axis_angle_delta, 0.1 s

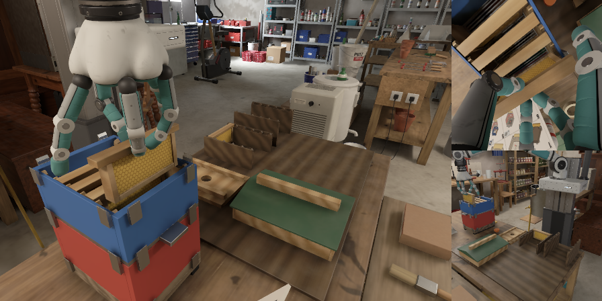R 561 -489 308, -4 8 -100, 99 -10 -5, 18, tips 0 -18 145, 89 -29 145, 10 13 146, -10 13 146, -89 -29 145. Base. Camera 814 -729 467, -40 79 -47, 89 45 1

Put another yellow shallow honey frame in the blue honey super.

position: 0.0 0.0 -2.3; rotation: -0.21 0.84 0.50 0.7; gripper: 0.3; thumb: 0.0 1.1 -0.6; index: 0.0 0.0 0.0; middle: 0.1 -0.8 -0.3; ring: -0.1 -0.8 -0.3; little: 0.0 0.0 0.0
base: 0.0 0.0 0.0
